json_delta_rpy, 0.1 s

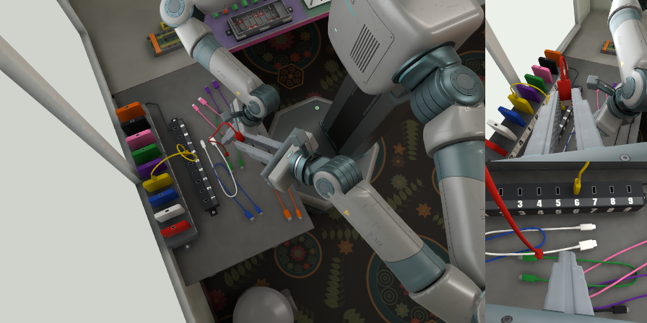R 482 -11 95, 41 -9 -91, -21 -98 0, 0. L 479 117 400, 40 -72 -56, -88 -48 0, 16. Base. Camera 609 388 1226, -12 -27 -96, -91 42 0

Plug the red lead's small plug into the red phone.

{"left": {"grip": 0.00}}
